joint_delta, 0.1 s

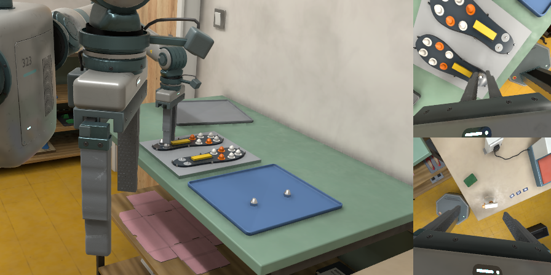R joints 4 125 3 122 -56 78 -152, 393 -455 321, 0 0 -100, 0 -100 0, 128. L joints 30 93 -47 135 -100 77 -151, 348 468 54, 0 1 -100, -26 -97 -1, 24. Torso joints 719. Base. Camera 503 -921 595, -2 93 -36, 100 5 7

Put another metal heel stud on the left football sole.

R497499499501497497501500 L604365484486493638836500 T503 B500500500
